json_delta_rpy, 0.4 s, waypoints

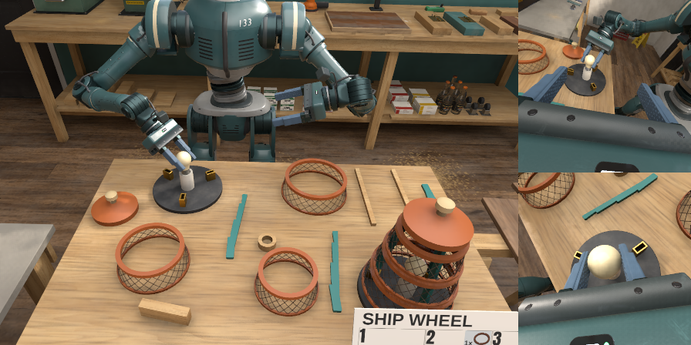R 444 -98 111, 32 66 -68, 90 -44 -1, 44. L 426 161 282, -9 -95 -30, -99 7 8, 110. Base. Camera 1286 109 766, -77 1 -63, -1 100 2

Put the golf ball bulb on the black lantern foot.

{"right": {"position": {"x": 1.4, "y": -0.6, "z": -6.5}, "rotation": {"roll": 0.1, "pitch": 0.0, "yaw": -7.3}, "grip": 0.37}, "left": {"position": {"x": 0.0, "y": 0.0, "z": -0.1}}}
